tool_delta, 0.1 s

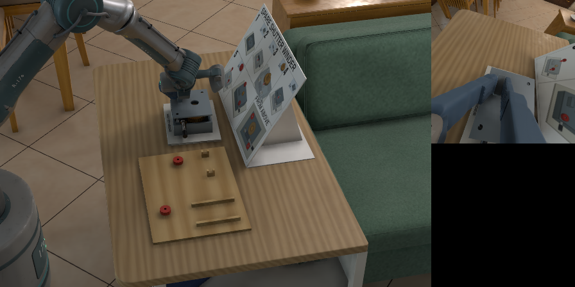R -115 1142 1707, -8 75 66, 99 0 12, 13. Base. Camera 1239, -1 61 79, 100 2 0

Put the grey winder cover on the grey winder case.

R496500503499500500487
